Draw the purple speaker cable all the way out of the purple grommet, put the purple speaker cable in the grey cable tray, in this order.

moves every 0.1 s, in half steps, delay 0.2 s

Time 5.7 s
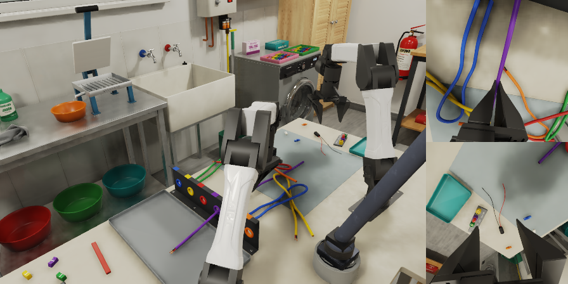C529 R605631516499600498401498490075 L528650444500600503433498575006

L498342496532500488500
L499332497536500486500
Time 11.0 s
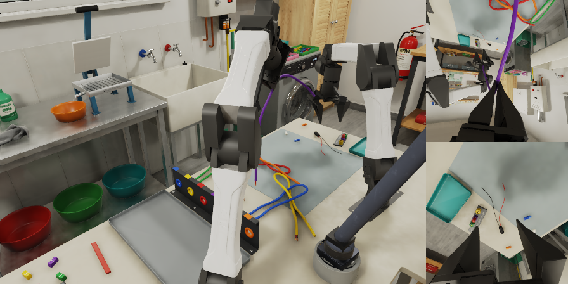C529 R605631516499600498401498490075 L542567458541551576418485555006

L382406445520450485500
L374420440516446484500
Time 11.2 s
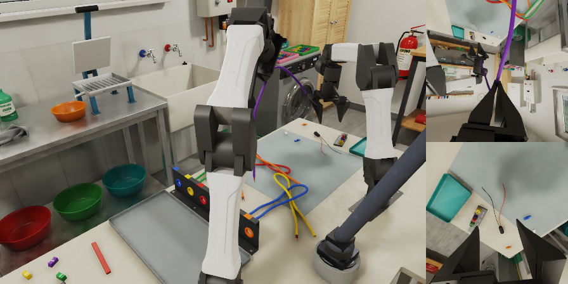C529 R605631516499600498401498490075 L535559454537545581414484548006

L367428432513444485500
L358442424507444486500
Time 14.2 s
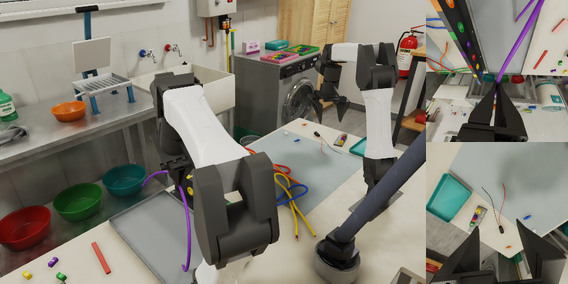C529 R605631516499600498401498490075 L478606396481587544410502456006

L493578503473448486500
L482564509484442491500
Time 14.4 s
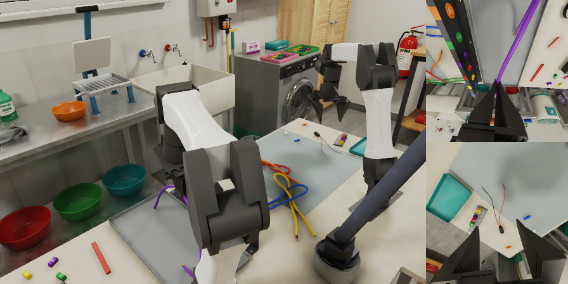C529 R605631516499600498401498490075 L479615395484593532414502449006

L469552517492438494500
L459548520497432498500
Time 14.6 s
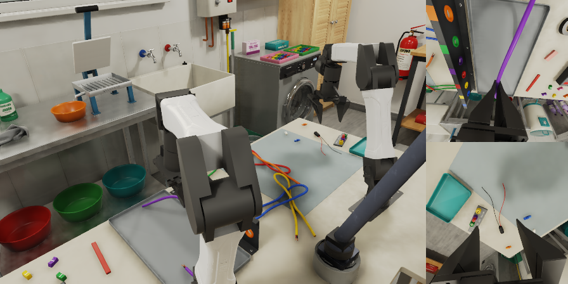C529 R605631516499600498401498490075 L480621395486597522419501441006

L456548525498432499500
L455548527500432500500
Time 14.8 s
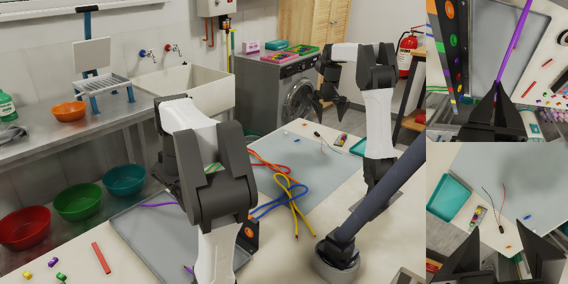C529 R605631516499600498401498490075 L479625395486598516427501432006

L456550528500432500500
L453550529499432502500
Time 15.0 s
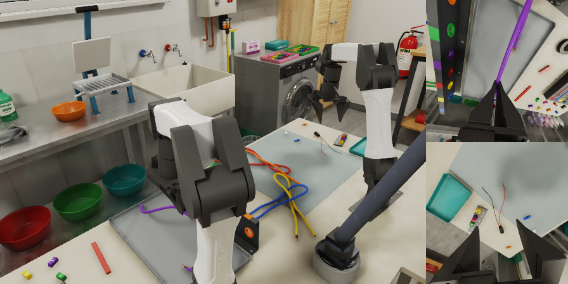C529 R605631516499600498401498490075 L476627396485598513438501422006

L455552527499432502500
L456556528498436499500
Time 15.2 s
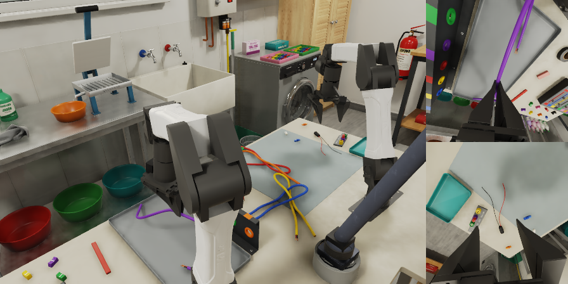C529 R605631516499600498401498490075 L474630397485598510450501414006

L458564529498440496500
L465578529498448489500
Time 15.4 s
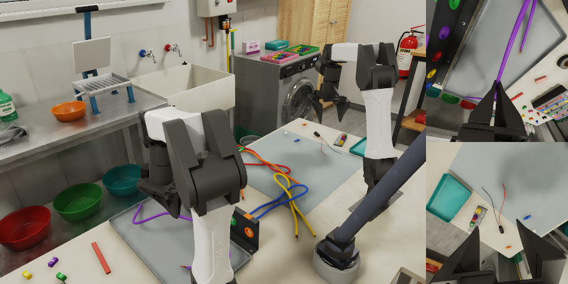C529 R605631516499600498401498490075 L472633398485599506463500407006

L475590529498456482500
L487600530499466477500
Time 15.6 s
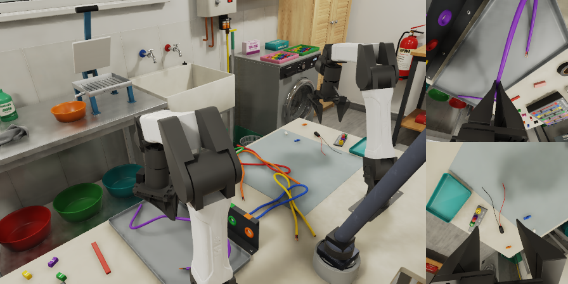C529 R605631516499600498401498490075 L469636400485599504475500403006

L498602528503476475500
L502594526505484479500
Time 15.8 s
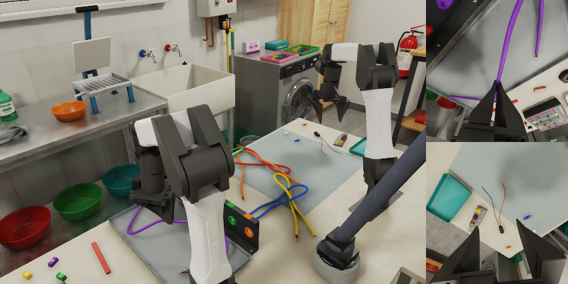C529 R605631516499600498401498490075 L467642401488599500486498401006

L501580523
L498562520507492493500
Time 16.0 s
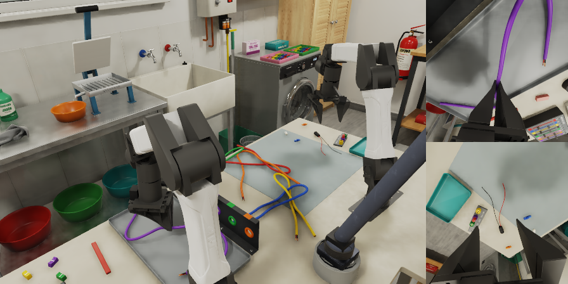C529 R605631516499600498401498490075 L466649402494600497492497400006

L495544518
L497532515
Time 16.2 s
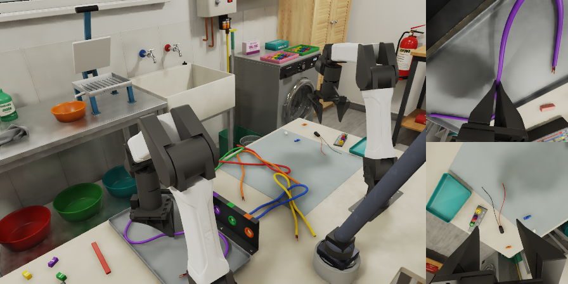C529 R605631516499600498401498490075 L467655403499600497494497400006

L495532514
hold
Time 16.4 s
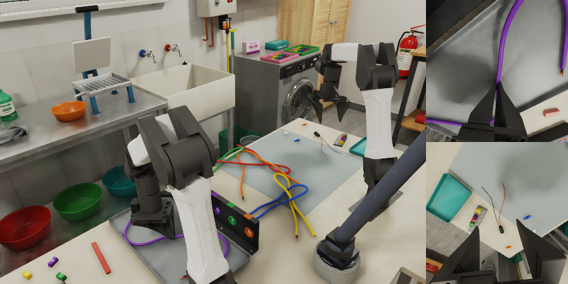C529 R605631516499600498401498490075 L467657403499600497494497400006

hold
hold
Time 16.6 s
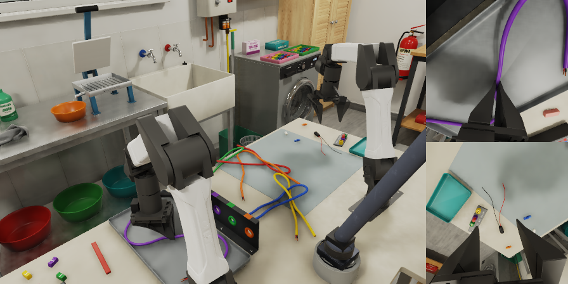C529 R605631516499600498401498490075 L467657403500600498494497400006

hold
hold
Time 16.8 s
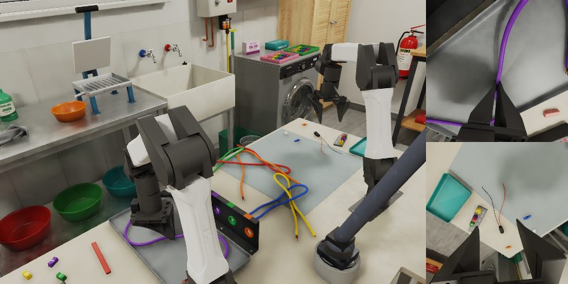C529 R605631516499600498401498490075 L467657403500600498495498400006

hold
hold
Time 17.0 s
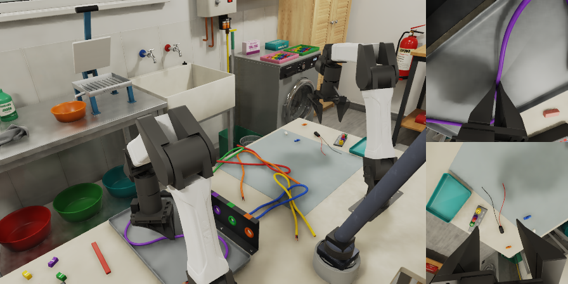C529 R605631516499600498401498490075 L467657403500600498495498400006

hold
hold
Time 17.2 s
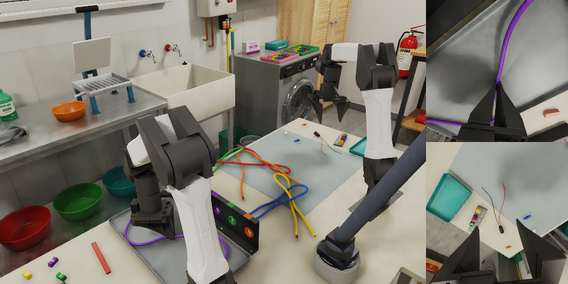C529 R605631516499600498401498490075 L467657403500600498495498400006

hold
hold
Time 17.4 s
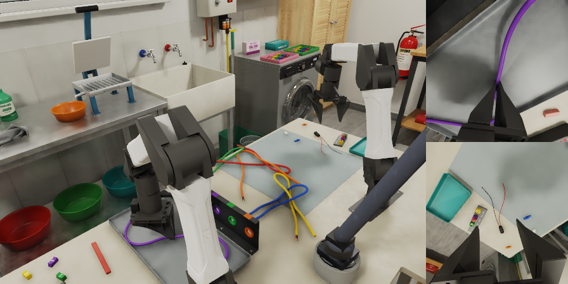C529 R605631516499600498401498490075 L467657403500600498495498400006

hold
hold
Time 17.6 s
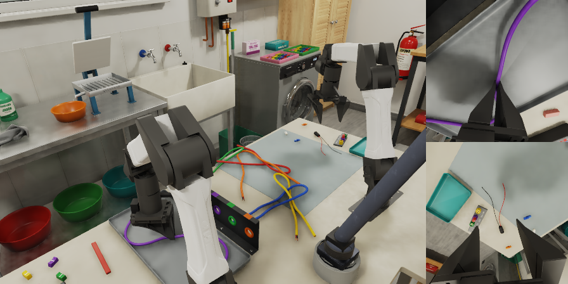C529 R605631516499600498401498490075 L467657403500600498495498400006

hold
hold
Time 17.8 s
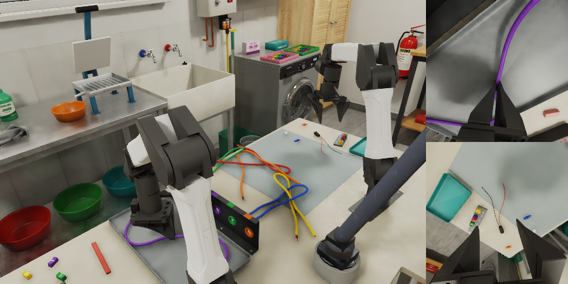C529 R605631516499600498401498490075 L467657403500600498495498400006

hold
hold
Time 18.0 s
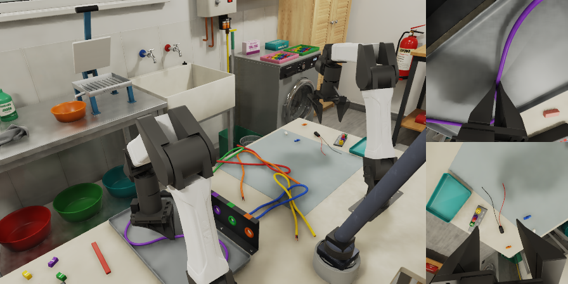C529 R605631516499600498401498490075 L467657403500600498495498400006

hold
hold
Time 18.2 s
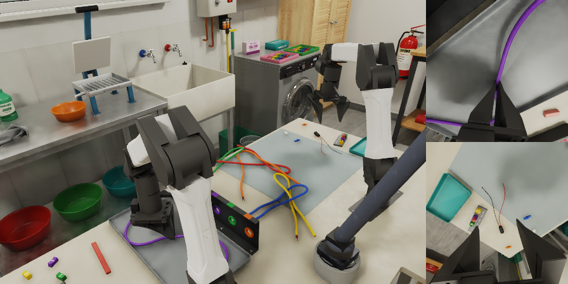C529 R605631516499600498401498490075 L467657403500600498495498400006

hold
hold
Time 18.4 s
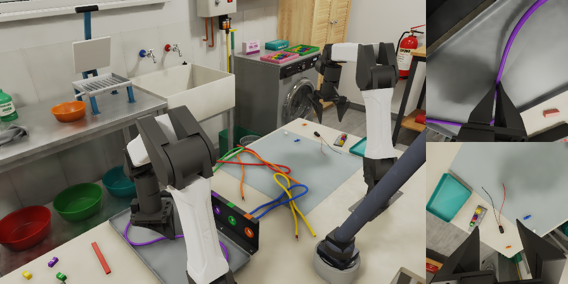C529 R605631516499600498401498490075 L467657403500600498495498400006

hold
hold
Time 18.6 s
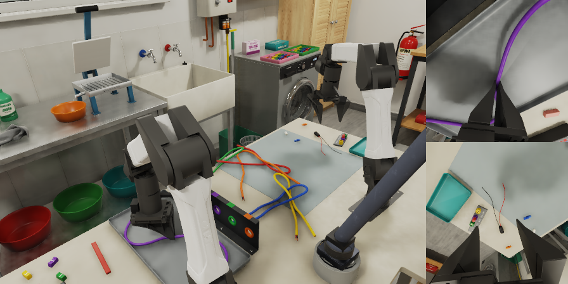C529 R605631516499600498401498490075 L467657403500600498495498400006

hold
hold
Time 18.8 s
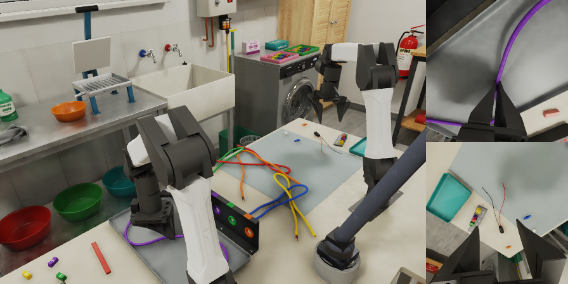C529 R605631516499600498401498490075 L467657403500600498495498400006

hold
hold
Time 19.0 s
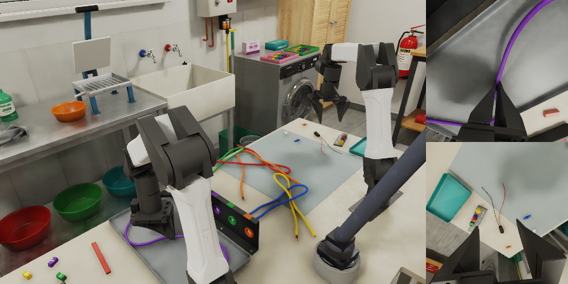C529 R605631516499600498401498490075 L467657403500600498495498400006

hold
hold
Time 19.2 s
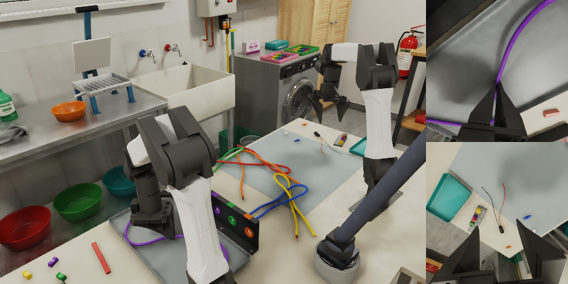C529 R605631516499600498401498490075 L467657403500600498495498400006

hold
L495532514
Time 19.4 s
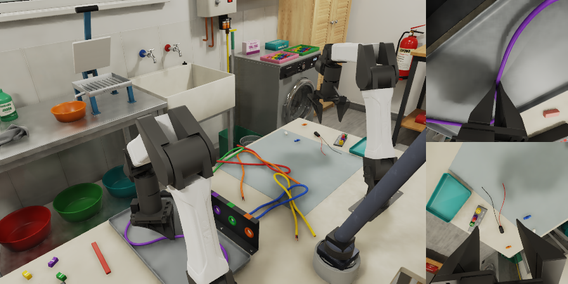C529 R605631516499600498401498490075 L467657403500600498495498400006

hold
hold
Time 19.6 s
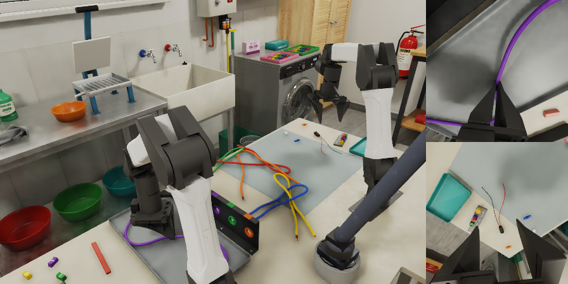C529 R605631516499600498401498490075 L467657403500600498495498400006

L495532514504496501514
hold
hold
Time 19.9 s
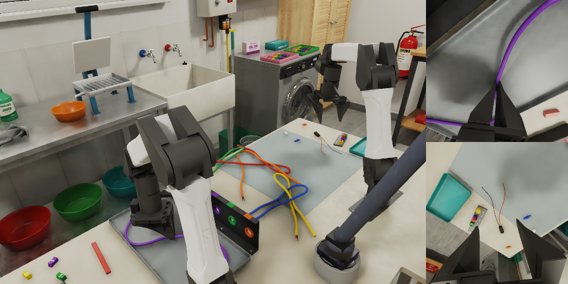C529 R605631516499600498401498490075 L467657403500600498495498400006

hold
hold
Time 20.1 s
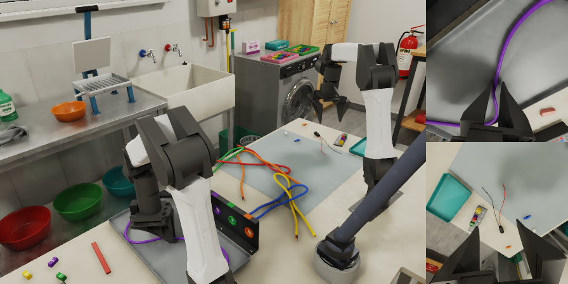C529 R605631516499600498401498490075 L467656402500600496495496400019

L493526524
L493516524509496501507
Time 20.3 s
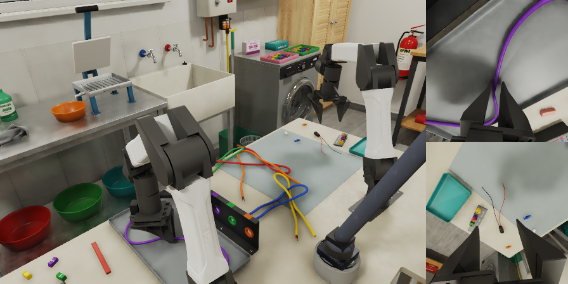C529 R605631516499600498401498490075 L467657402500600496495496400019

L493496524
L493474532513496502509
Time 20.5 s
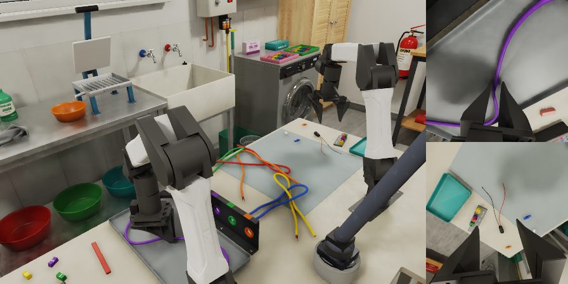C529 R605631516499600498401498490075 L467656401500600494495494400026

L491448530
L489422534516496501517
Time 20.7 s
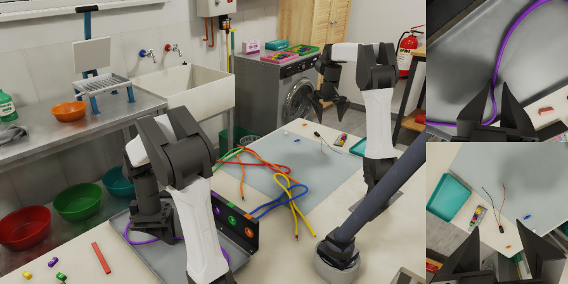C529 R605631516499600498401498490075 L467656400501600493495493400035

L484390523515496503500
L486366503512498504517
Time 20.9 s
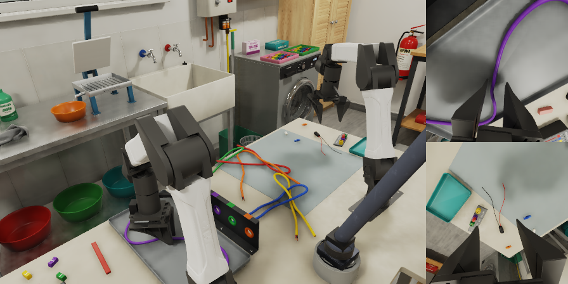C529 R605631516499600498401498490075 L466654402501600495495495400046

L490352483509498501500
L492352470504498498506
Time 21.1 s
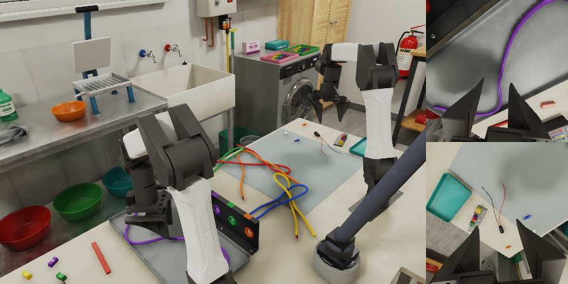C529 R605631516499600498401498490075 L464648405498600499496499400063

L496374463501500496500
L505402465
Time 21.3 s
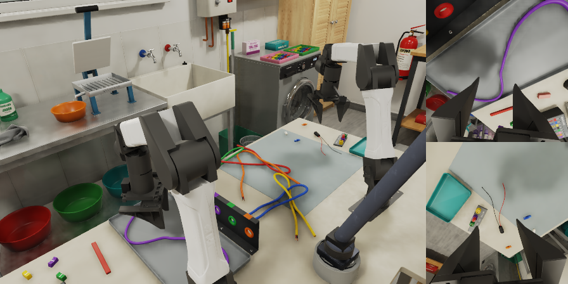C529 R605631516499600498401498490075 L462638405496600503497503400075

L514436466
hold
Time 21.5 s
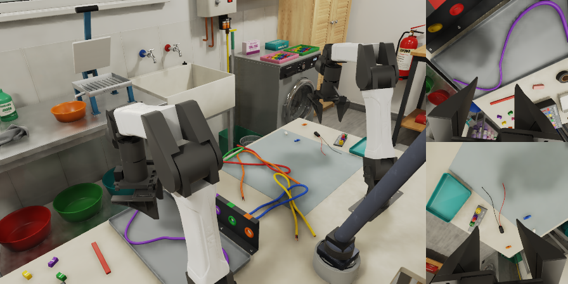C529 R605631516499600498401498490075 L460629404495600504499504400075

L515472481
hold
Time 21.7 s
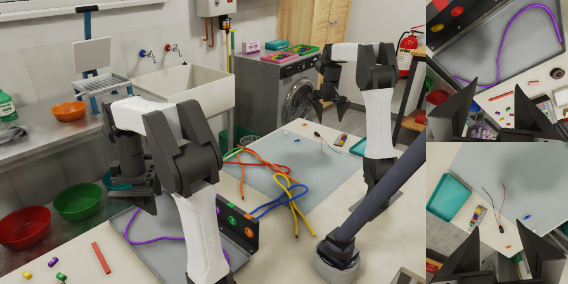C529 R605631516499600498401498490075 L460626402496600503498503400075

hold
hold
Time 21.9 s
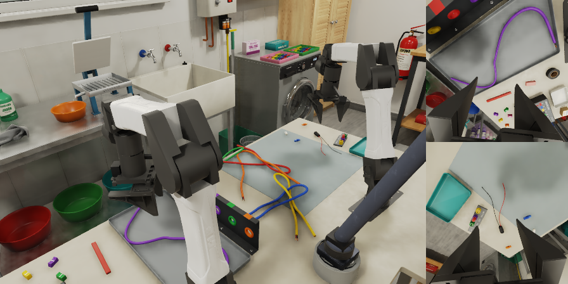C529 R605631516499600498401498490075 L461625401498600501498501400075

hold
hold
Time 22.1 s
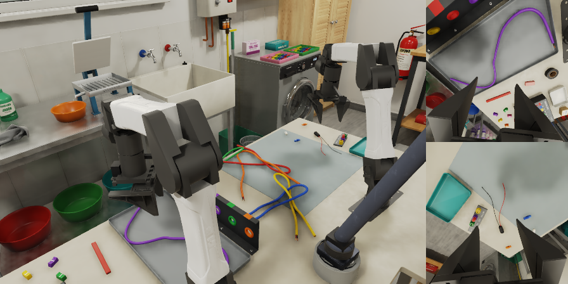C529 R605631516499600498401498490075 L461625401498600500498500400075

hold
hold
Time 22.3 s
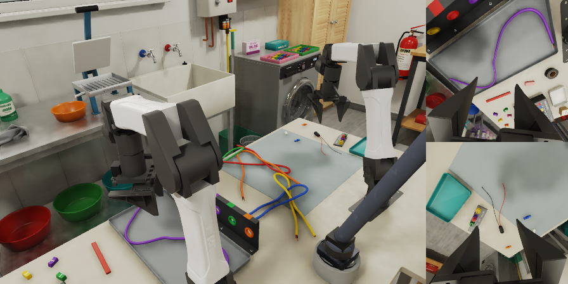C529 R605631516499600498401498490075 L461625401498600500498500400075

hold
hold
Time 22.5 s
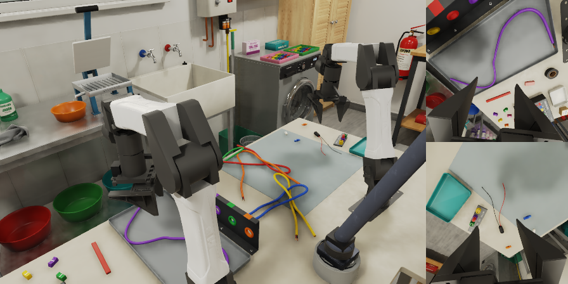C529 R605631516499600498401498490075 L461625401498600500498500400075

hold
hold
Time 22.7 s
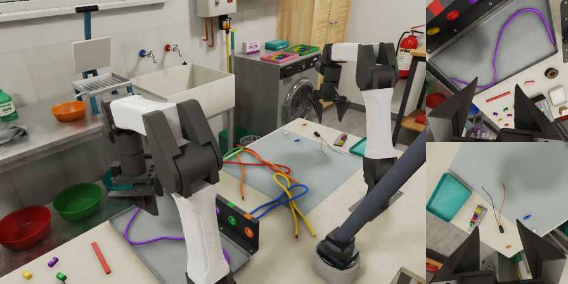C529 R605631516499600498401498490075 L461625401498600500498500400075

done
